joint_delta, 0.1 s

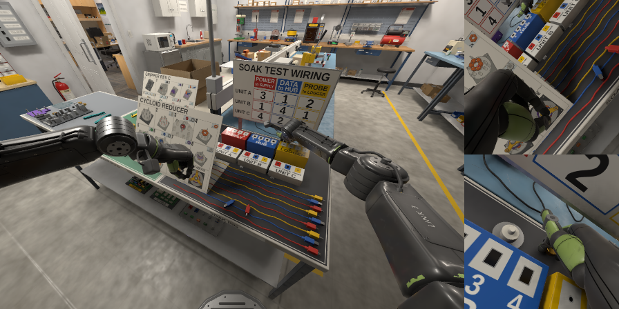R joints 78 23 -85 46 50 -55 64, 729 -247 892, 9 8 -99, 89 -45 4, 0, tips 56 104 74, 22 86 125, 4 115 125, -13 89 121, -40 123 85. L joints 102 60 -96 123 85 -54 19, 433 150 1019, 1 0 -100, -69 73 -1, 0, tips 14 -42 123, 17 -54 125, 6 -44 68, -10 -41 61, -22 -40 55. Torso joints 419. Base. Head 0 41. Camera 107 1 1396, 75 0 -66, 0 -100 0

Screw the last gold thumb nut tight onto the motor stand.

R499499501498504499497500t499501500i500502500m500498501r501496500l500500501 Lt501497499i501502499m500500500r500500500l500500500 B500500500 E501500
